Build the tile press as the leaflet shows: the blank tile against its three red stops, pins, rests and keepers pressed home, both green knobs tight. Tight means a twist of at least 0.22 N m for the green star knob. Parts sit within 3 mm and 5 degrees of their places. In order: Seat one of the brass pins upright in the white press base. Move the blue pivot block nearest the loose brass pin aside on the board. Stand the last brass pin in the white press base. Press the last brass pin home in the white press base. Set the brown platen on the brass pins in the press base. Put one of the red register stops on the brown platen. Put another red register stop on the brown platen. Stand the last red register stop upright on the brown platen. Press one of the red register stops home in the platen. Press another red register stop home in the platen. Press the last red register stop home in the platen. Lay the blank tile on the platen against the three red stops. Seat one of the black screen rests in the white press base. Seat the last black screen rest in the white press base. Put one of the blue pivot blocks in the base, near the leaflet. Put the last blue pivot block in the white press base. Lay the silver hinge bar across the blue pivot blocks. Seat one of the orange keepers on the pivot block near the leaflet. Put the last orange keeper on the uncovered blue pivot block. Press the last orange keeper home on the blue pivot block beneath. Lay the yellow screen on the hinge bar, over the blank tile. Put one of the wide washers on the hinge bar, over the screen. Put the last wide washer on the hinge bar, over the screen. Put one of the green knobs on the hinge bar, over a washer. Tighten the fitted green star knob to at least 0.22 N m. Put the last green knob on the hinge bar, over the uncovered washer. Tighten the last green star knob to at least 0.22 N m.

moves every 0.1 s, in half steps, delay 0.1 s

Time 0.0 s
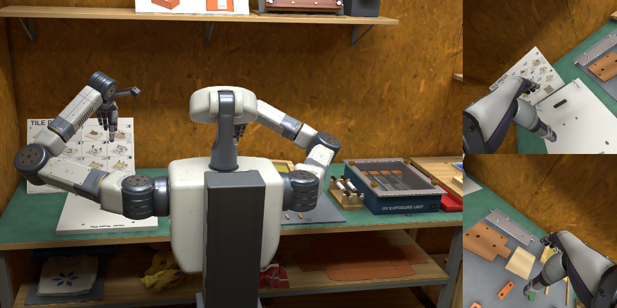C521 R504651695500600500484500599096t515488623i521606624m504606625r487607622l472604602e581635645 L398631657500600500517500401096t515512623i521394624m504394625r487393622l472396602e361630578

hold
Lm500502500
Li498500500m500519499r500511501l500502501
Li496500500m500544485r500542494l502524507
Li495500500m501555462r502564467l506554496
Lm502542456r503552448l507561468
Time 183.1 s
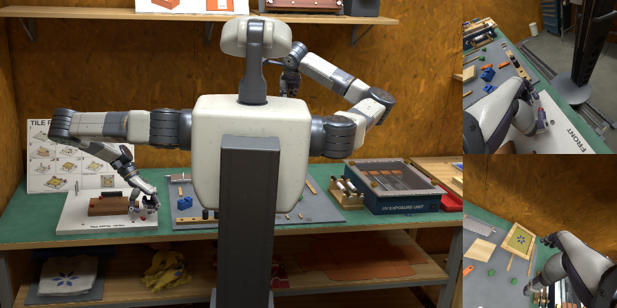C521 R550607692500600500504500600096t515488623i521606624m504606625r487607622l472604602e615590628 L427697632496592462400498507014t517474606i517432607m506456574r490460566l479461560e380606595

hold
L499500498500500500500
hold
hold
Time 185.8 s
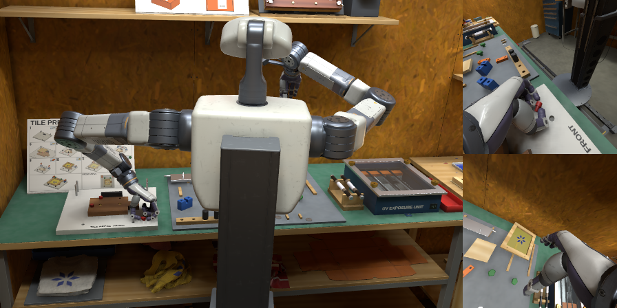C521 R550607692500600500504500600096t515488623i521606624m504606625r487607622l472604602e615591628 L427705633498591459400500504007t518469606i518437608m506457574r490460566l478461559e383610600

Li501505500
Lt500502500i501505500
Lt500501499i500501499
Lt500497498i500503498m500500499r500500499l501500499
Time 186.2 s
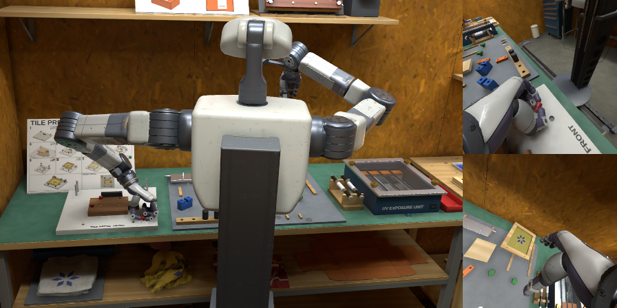C521 R550607692500600500504500600096t515488623i521606624m504606625r487607622l472604602e615591628 L427705633498591459400500504005t518469606i519441608m506457574r490460566l478461559e383610600

Lt501493498i501506497m500500497r500500497l501500497
Lt500492498i501507497
Lm500500497r500500497
Li500502500m500500497r500500497l501500498
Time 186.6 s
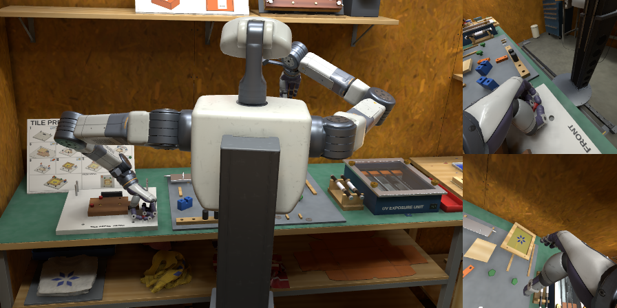C521 R550607692500600500504500600096t515488623i521606624m504606625r487607622l472604602e615591628 L426705633498591459400500504000t518463604i519447605m506457571r490460563l479461557e383610600

Lt500499500m500500497l501499498
Lt500501501i500500501m500500497r500500497l500500498
Lt500500501i500501501m500500497l500500498
Lt500497502i500501502m500500506r500500505l500501505
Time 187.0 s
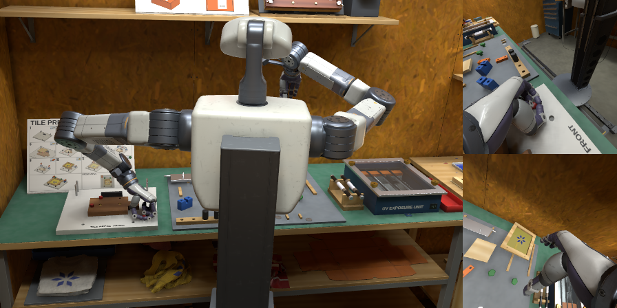C521 R550607692500600500504500600096t515488623i521606624m504606625r487607622l472604602e615591628 L427705633498591459400500504000t518462604i519448606m506457567r490460560l479460555e383610600

Lt500505502i499492502r500498505
Lt500511502i498485501r500499505
Lt499513501r500500502
Lt500508501m499499503
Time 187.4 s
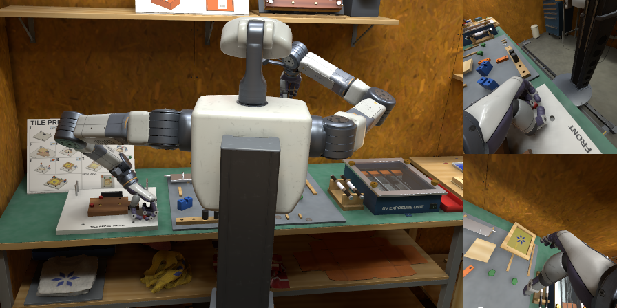C521 R550607692500600500504500600096t515488623i521606624m504606625r487607622l472604602e615591628 L427705633498591459400500504006t518468607i518438608m507457573r490459565l479461560e383610600

Lt499504500
Lm500500501
L497500499t499502500
L498488501
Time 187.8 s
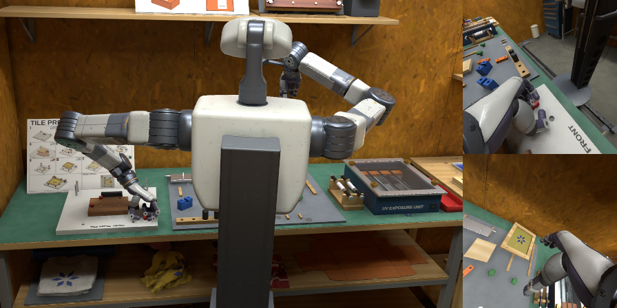C521 R550607692500600500504500600096t515488623i521606624m504606625r487607622l472604602e615591628 L427705633498591459400500504013t517473606i517433608m506456575r490460566l479461560e383610600

L498472501
L500462500
L502462499t500499500
L502474499
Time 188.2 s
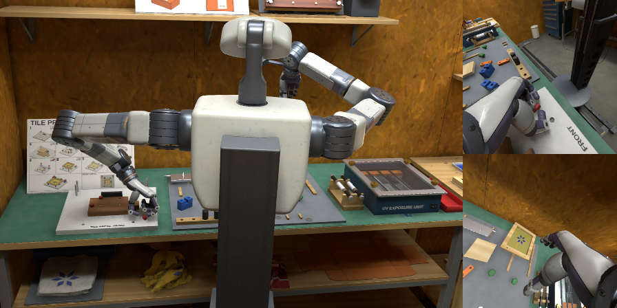C521 R550607692500600500504500600096t515488623i521606624m504606625r487607622l472604602e615591628 L426700633498591459400500504014t517474606i517433608m506456575r490460566l479461560e382608598

hold
L500500500500502500500
hold
hold
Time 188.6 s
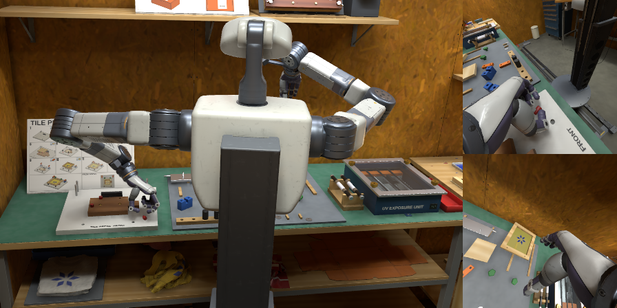C521 R550607692500600500504500600096t515488623i521606624m504606625r487607622l472604602e615591628 L426697633498591459400500505013t517473606i517433608m506456575r490460566l479461560e381607597

hold
L499498498507496501500
L499496498515494503500
L499496498526490507500
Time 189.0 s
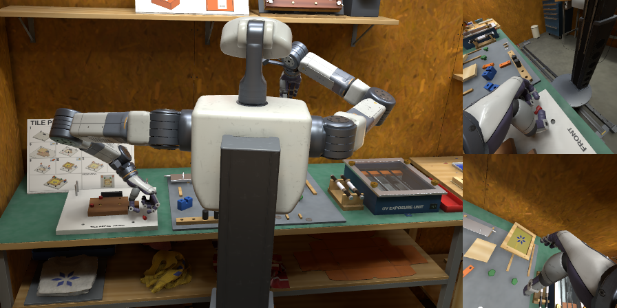C521 R550607693500600500504500600096t515488623i521606624m504606625r487607622l472604602e615591628 L426697633498592462400499504013t517473606i517433608m506456575r490460566l479461560e380607596

L501494497533490507500
L501494497539488509500
L501494497539488509500
L502496499538486507500
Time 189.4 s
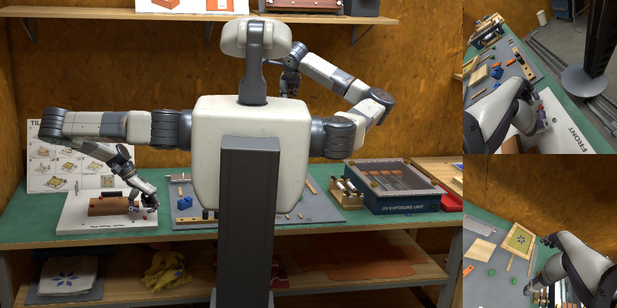C521 R550607692500600500504500600096t515488623i521606624m504606625r487607622l472604602e615591628 L426697634495598483400494496013t517473606i517433608m506456575r490460566l479461560e376603586

L502496499538486507500
L499498498539486509500
L499498498537488510500
L502500499537488510500
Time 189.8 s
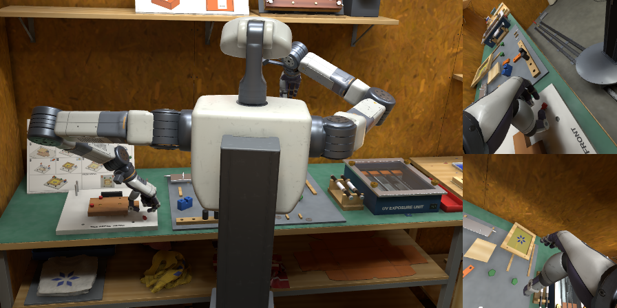C521 R550607692500600500504500600096t515488623i521606624m504606625r487607622l472604602e615591628 L426696634489599507402490485013t517473606i517433608m506456575r490460566l479461560e373599575

L502500499536488508500
L502500499533488507500
L500500500531490506500
L500500500528492506500
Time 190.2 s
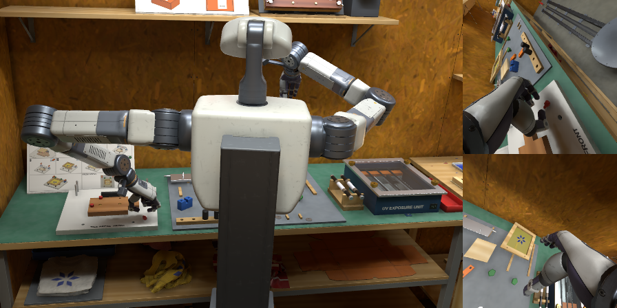C521 R550607692500600500504500600096t515488623i521606624m504606625r487607622l472604602e615591628 L426696635482594528404489475013t517473606i517433608m506456575r490460566l479461560e372597567

L498500501523492506500
L500500500518494504500
L501502502516494505500
L501502502518494504500
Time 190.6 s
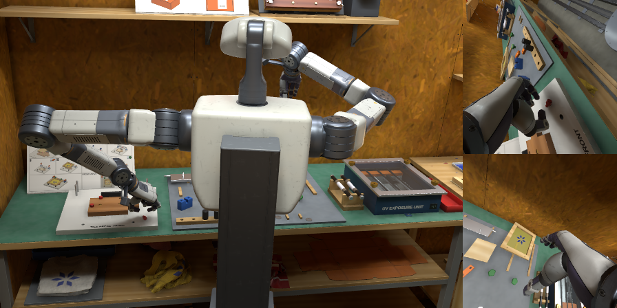C521 R550607692500600500504500600096t515488623i521606624m504606625r487607622l472604602e615591628 L426695636478589541405491469013t517473606i517433608m506456575r490460566l479461560e372596565

L500502500519494506500
L502500499521494505500
L501500502521492505500
L502500504525492505500
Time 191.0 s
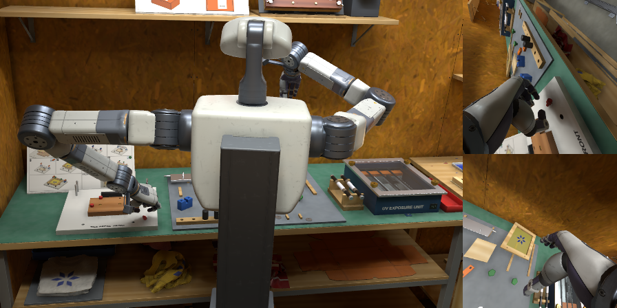C521 R550607692500600500504500600096t515488623i521606624m504606625r487607622l472604602e615591628 L426696636473582550407491464013t517473606i517433608m506456575r490460566l479461560e372597564

L502502504531490506500
L504502503535490506500
L504502503536488508500
L504502503535490506500
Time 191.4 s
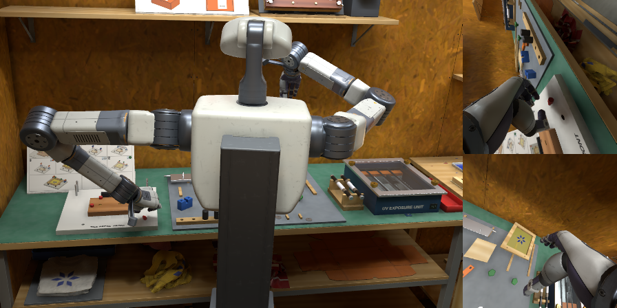C521 R550607692500600500504500600096t515488623i521606624m504606625r487607622l472604602e615591628 L426696637466570563410496456013t517473606i517433608m506456575r490460566l479461560e372599567

L504502503528492506500
L501502502518494504500
L501500502509496504500
L500500500
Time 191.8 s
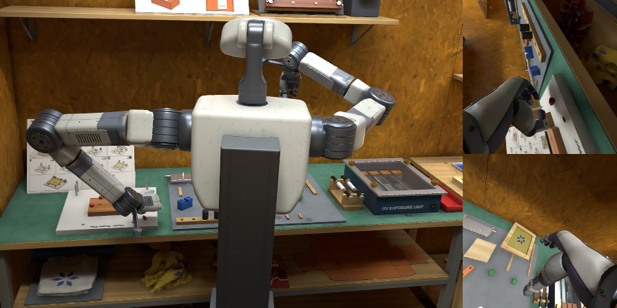C521 R550607692500600500504500600096t515488623i521606624m504606625r487607622l472604602e615591628 L426696637460557572413500451013t517473606i517433608m506456575r490460566l479461560e373603575

L500500500
hold
hold
L500504500502512499500e498498483
L501510497502526499500
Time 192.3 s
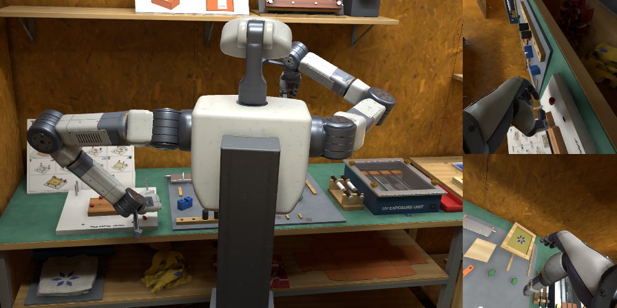C521 R550607692500600500504500600096t515488623i521606624m504606625r487607622l472604602e615591628 L426695638459556572413500451013t517473606i517433608m506456575r490460566l479461560e374603576

L497516495500536500500
L497516495500536500500
L498518496500528500500
L501520497498518501500
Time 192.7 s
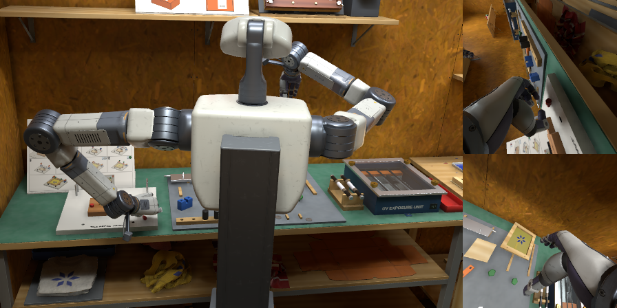C521 R550607692500600500504500600096t515488623i521606624m504606625r487607622l472604602e615590628 L427698637475556579405501469013t517473606i517433608m506456575r490460566l479461560e373602572

L502524499
L502524499
L500518500
hold
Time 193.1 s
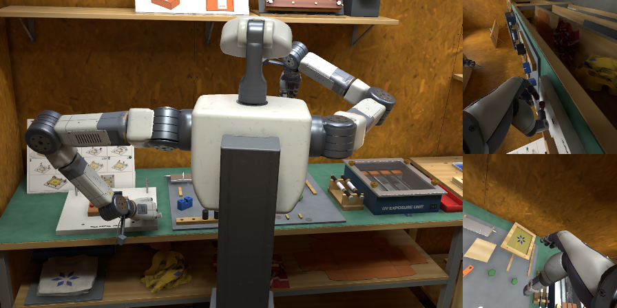C521 R550607692500600500504500600096t515488623i521606624m504606625r487607622l472604602e615590628 L427702637481556581403500477013t517473606i517433608m506456575r490460566l479461560e373604574

hold
Lt501495500i501505500
hold
Li501505500
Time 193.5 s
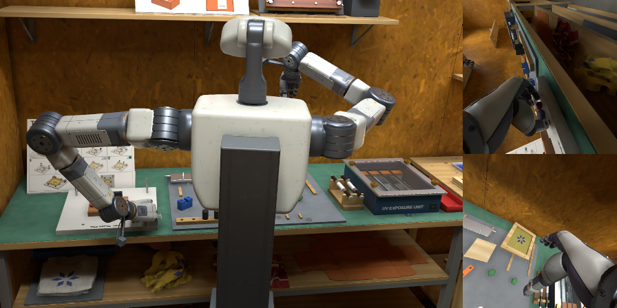C521 R550607692500600500504500600096t515488623i521606624m504606625r487607622l472604602e615590628 L427703637481556580403500477010t517471606i518435608m506456575r490460566l479461560e373604574

Li500505500
Li500505500
Lt500498500i500505500
Lt500497500i500505500
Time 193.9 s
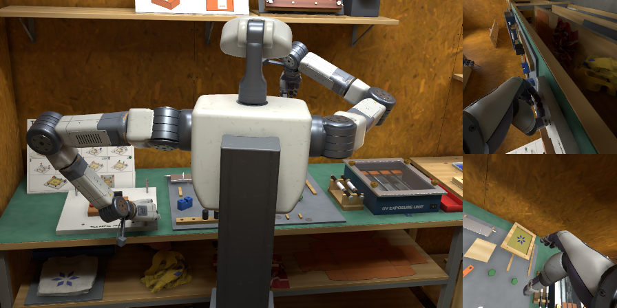C521 R550607692500600500504500600096t515488623i521606624m504606625r487607622l472604602e615590628 L427703637481556580403500477004t517468606i518441608m506457575r490460566l479461560e373604574

Lt500499499i500502499m500500499
Lt501496497i501504497m500500497r500499498l500500498
Lt501494496i501505496r500500497l501500497
Lt501497498i501503498m500500497r500500497
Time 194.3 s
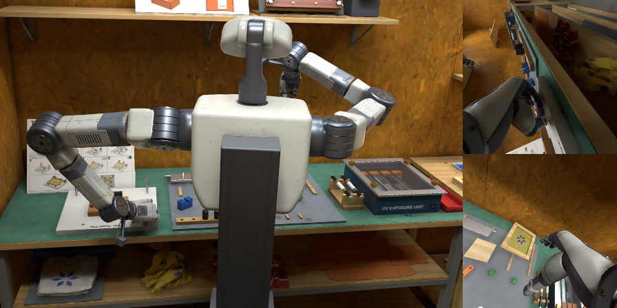C521 R550607692500600500504500600096t515488623i521606624m504606625r487607622l472604602e615590628 L427703637481556580403500477002t517467606i518442607m506456573r490460565l479461559e373604574

Lt501499499i501502499m500500497r500500497l501500497
Lm500500497r500500497
Lt500498499i500503499m500500497r500500497l500500498
Lt500497498i500504498m500500497r500500497l500500498
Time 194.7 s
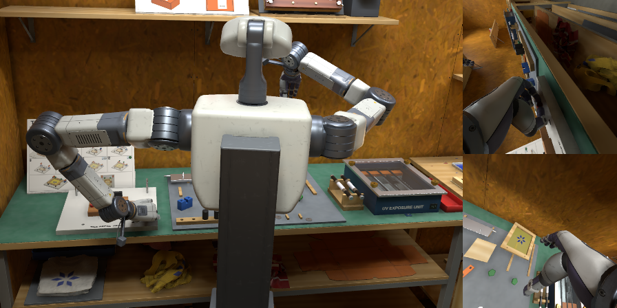C521 R550607692500600500504500600096t515488623i521606624m504606625r487607622l472604602e615590628 L427703637481556580403500477002t518467606i519442607m506456569r490460561l479461555e373604574

Li500505498m500500497l500499498
L500492500502500499500t501499499i501503499m500500497r500499498l500499498
L500480500m500499498
L500470500i500503499r499499499l500499499
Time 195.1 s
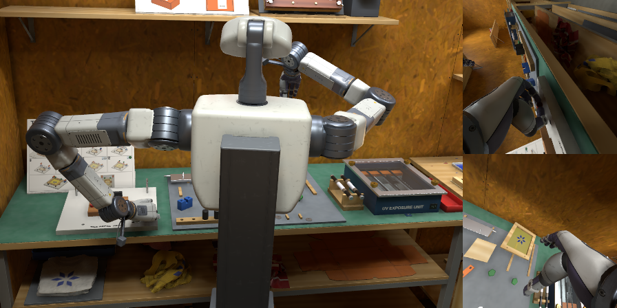C521 R550607692500600500504500600096t515488623i521606624m504606625r487607622l472604602e615590628 L427702637481556581403500477002t518467606i519442608m506456565r491459558l479460553e373604574

L500468500r499498499
L500476500
L500486500
hold
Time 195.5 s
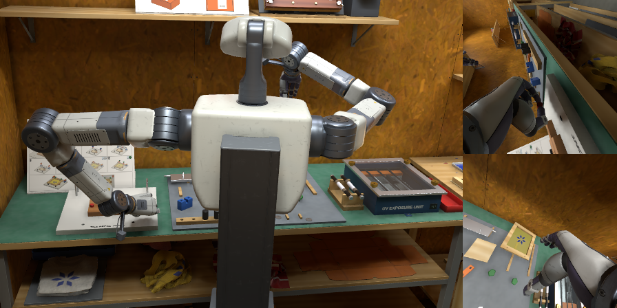C521 R550607692500600500504500600096t515488623i521606624m504606625r487607622l472604602e615590628 L427697637481556581403500477003t518467606i518442608m506455565r490458557l478459552e372601570

hold
hold
B500501500
B499509500
B495524500
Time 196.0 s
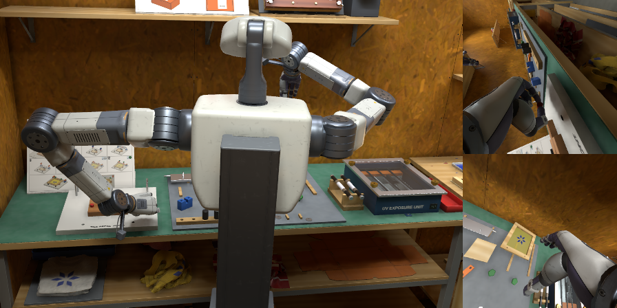C521 R550607692500600500504500600096t515488623i521606624m504606625r487607622l472604602e615590628 L427697637481556581403500477003t518467606i518442608m506455565r490458557l478459552e372600569

B491539500
B490548500
B491547500
B492538500
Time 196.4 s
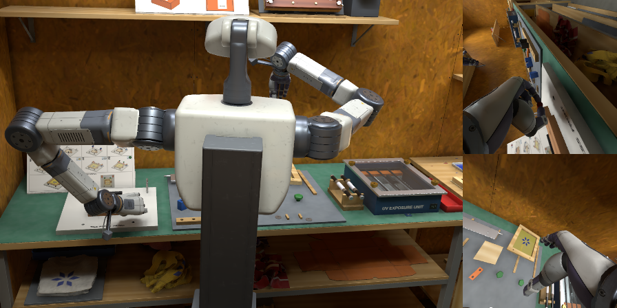C521 R536607690500600500504500600096t515488623i521606624m504606625r487607622l472604602e601590625 L413696635481556581403500477003t518467606i518442608m506455565r490458557l478459552e358600567

B495522500
hold
hold
hold
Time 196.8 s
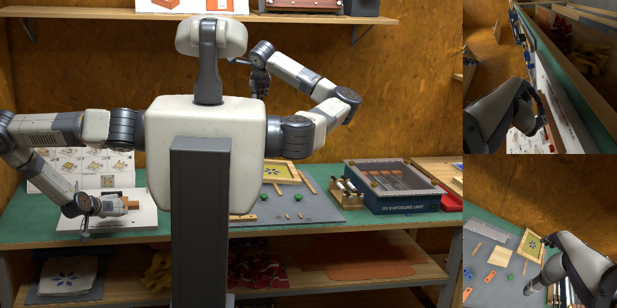C521 R523607688501600500504500600096t515488623i521606624m504606625r487607622l472604602e589590623 L401697632481556581403501477003t518467606i518442608m506455565r490458557l478459552e347600565

hold
hold
hold
hold
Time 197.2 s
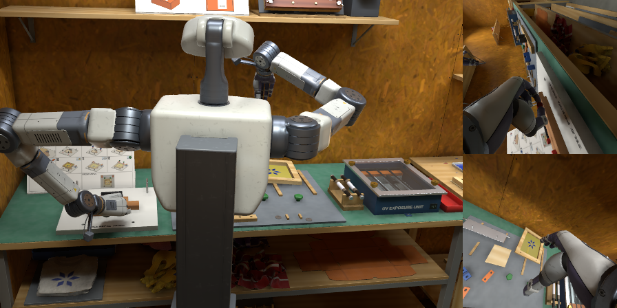C521 R525607688500600500504500600096t515488623i521606624m504606625r487607622l472604602e590590624 L402697633481556581403500477003t518467606i518442608m506455565r490458557l478459552e348600565

hold
hold
hold
hold
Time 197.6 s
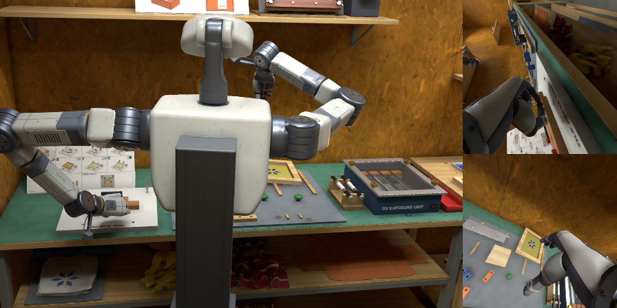C521 R525607688500600500504500600096t515488623i521606624m504606625r487607622l472604602e590590624 L403697633481556581403500477003t518467606i518442608m506455565r490458557l478459552e348600565

hold
Le502502495
hold
Lt499499499r500500501
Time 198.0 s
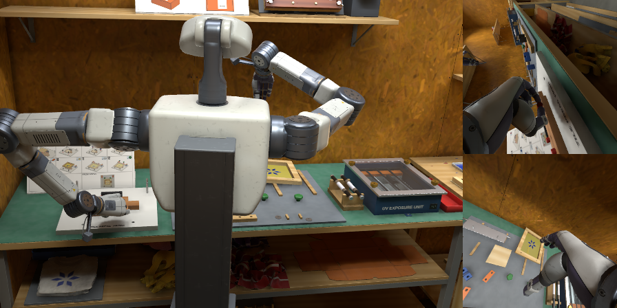C521 R525607688500600500504500600096t515488623i521606624m504606625r487607622l472604602e590591624 L402697633481556581403501477003t518467606i518442608m506455565r490458557l478459552e347600565

Le501500497
hold
Le501500497
Le502500499
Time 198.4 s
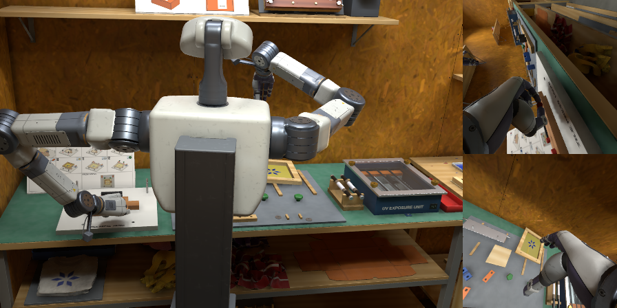C521 R525607688500600500504500600096t515488623i521606624m504606625r487607622l472604602e590591624 L402697633481556581403500477003t517467606i518442608m506455565r490458558l478459552e347601564

Le501500497
Le501500497
Le501500497
Le501500497
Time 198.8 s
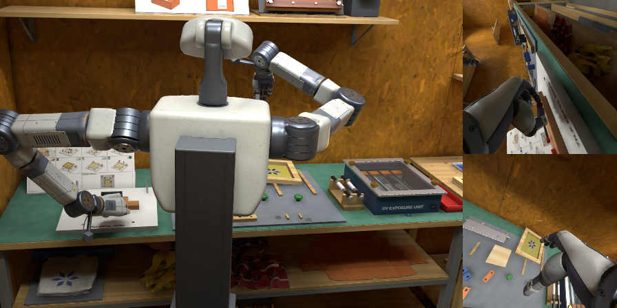C521 R525607688500600500504500600096t515488623i521606624m504606625r487607622l472604602e590591624 L402697633481556581403500477003t517467606i518442608m506455565r490458558l478459552e347601564

Le501500497
L499498503498498496500e501500497
L500494509493494490500e501496497
L499490516487488484500e501492497
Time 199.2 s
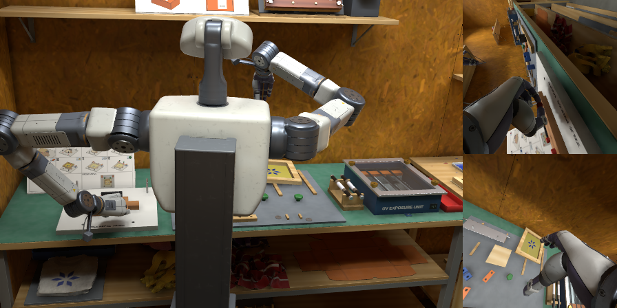C521 R525607688500600500504500600096t515488623i521606624m504606625r487607622l472604602e590591624 L402697633481556581403501476003t517467606i518442608m506455565r490458558l478459552e347601564

L501488522482484478500e499490498
L498488526477480474500e499490498
L498488530476480472500e500492500
L498488530475480470500e498494501
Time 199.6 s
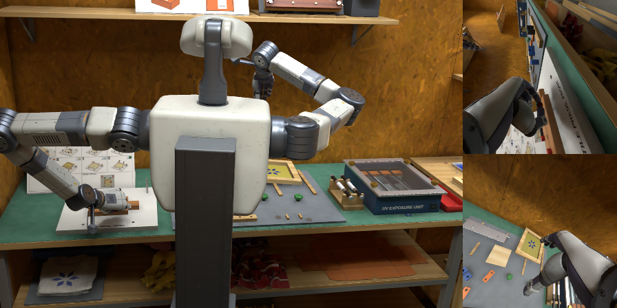C521 R525607688500600500504500600096t515488623i521606624m504606625r487607622l472604602e590590624 L402695636482567572406511466003t517467606i518442608m506455565r490458558l478459552e347599563

L497490533475478470500e499498503
L497492533475478470500e500502504
L497494533476478472500e501504506
L496494531476480472500e503504505
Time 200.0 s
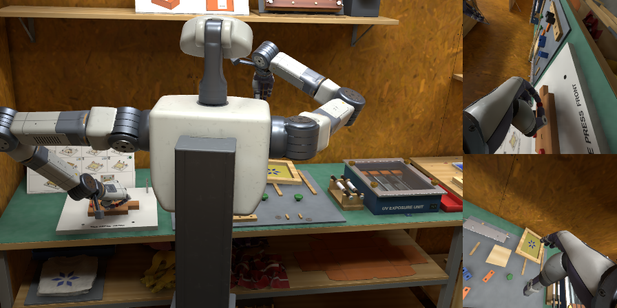C521 R525607688500600500504500600096t515488623i521606624m504606625r487607622l472604602e590591624 L402694642487581557415521451003t517467606i518442608m506455565r490458558l478459552e347599564

L496494531476480472500
L496496531475480470500
L496498531478478471500e505512509
L494498532476478472500e505520504
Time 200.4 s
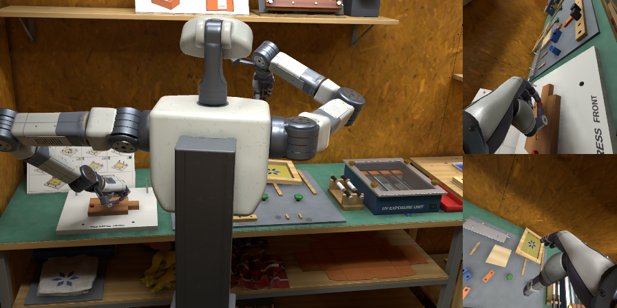C521 R525607688500600500504500600096t515488623i521606624m504606625r487607622l472604602e590591624 L402693647497591542428527436003t517467606i518442608m506455565r490458558l478459552e347600565

L495500530475480470500e504528500
L494500532475480470500e503524505
L494500532478478471500e505514518
L496498536478478471500e504510525
